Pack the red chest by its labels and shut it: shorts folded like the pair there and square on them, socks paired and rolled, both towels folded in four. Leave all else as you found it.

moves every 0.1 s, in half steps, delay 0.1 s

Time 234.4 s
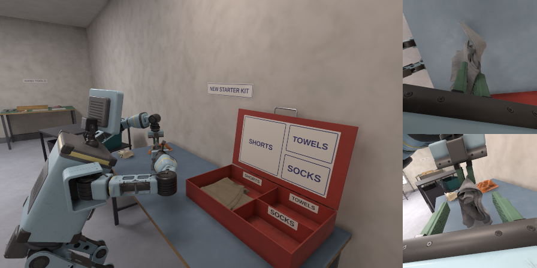C515 R422613590468500595595500532080e457611463 L414619610500600500595499531010e339580623

R500500500500500500496 L514504461
L515500463
R500500500500500500496 L515500463
L515502463
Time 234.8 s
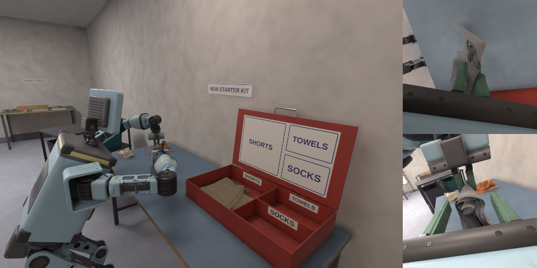C515 R422613590468500595595500532069e457611463 L417620601501600500595499531010e342579620

L514502464
L509500478
hold
hold
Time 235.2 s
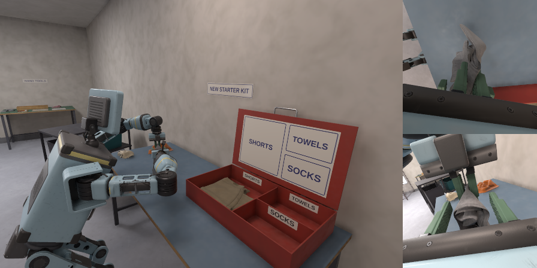C515 R422613590468500595595500532069e457611463 L419620595501600500595499531010e346579618

hold
hold
hold
hold
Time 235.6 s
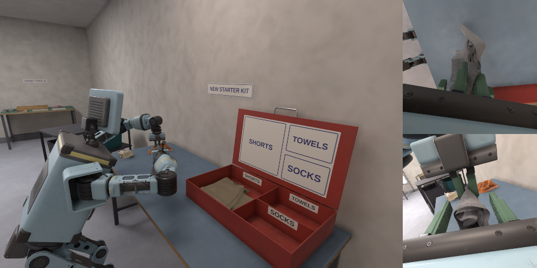C515 R422613590468500595595500532069e457611463 L419620595501600500595499531010e346579618

hold
hold
hold
hold
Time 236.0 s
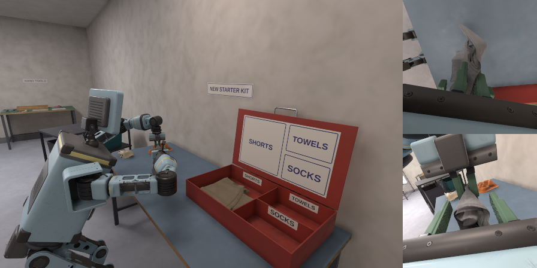C515 R422613590468500595595500532069e457611463 L419620595501600500595499531010e346579618

hold
hold
hold
hold
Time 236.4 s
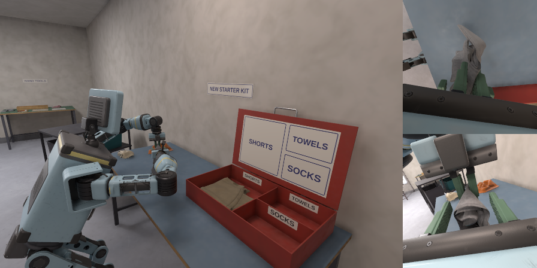C515 R422613590468500595595500532069e457611463 L419620596501600500595499531010e346579618

hold
hold
hold
hold
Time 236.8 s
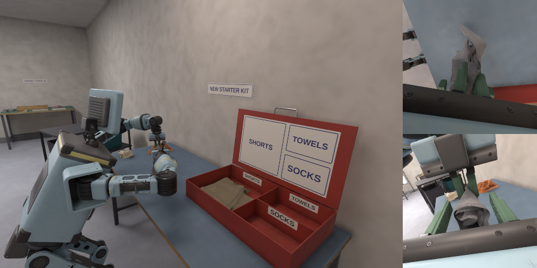C515 R422613590468500595595500532069e457611463 L419620596501600500595499531010e346579618

hold
hold
hold
hold
